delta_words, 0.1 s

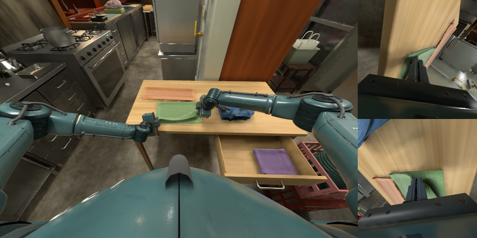R 124 503 496, -12 88 45, -8 45 -89, 3. L -128 514 449, 13 54 83, -17 -81 56, 3. Base. Head 0 49. Camera 1345, 0 75 66, 100 0 0

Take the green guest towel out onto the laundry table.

R down 3 near 1 tipaway 0 close 1 L down 4 near 2 tipaway 0 close 1 B500500500 E500500
